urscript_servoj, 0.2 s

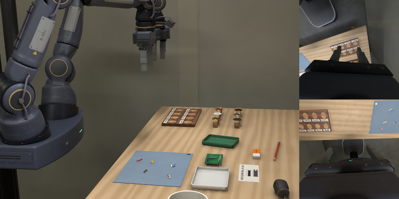R joints -46 38 -8 71 -11 84 41, 442 54 262, 0 0 -100, 0 -100 0, 110. L joints 14 12 5 85 -21 81 -32, 434 364 247, -1 0 -100, 44 90 -1, 49. Torso joints 519. Camera 712 -1409 497, -17 96 -23, 98 17 -3
servoj([-0.7983, 0.6707, -0.1423, 1.2409, -0.1840, 1.4593, 0.7176]) # right
rq_move(0) # right
servoj([0.2454, 0.2105, 0.0882, 1.4864, -0.3693, 1.4074, -0.5645]) # left
rq_move(142) # left
set_torso([0.519])

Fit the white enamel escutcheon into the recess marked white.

servoj([-0.7983, 0.6707, -0.1421, 1.2406, -0.1837, 1.4602, 0.7176]) # right
servoj([0.2206, 0.3432, 0.1192, 1.3884, -0.3979, 1.3880, -0.6837]) # left
rq_move(157) # left
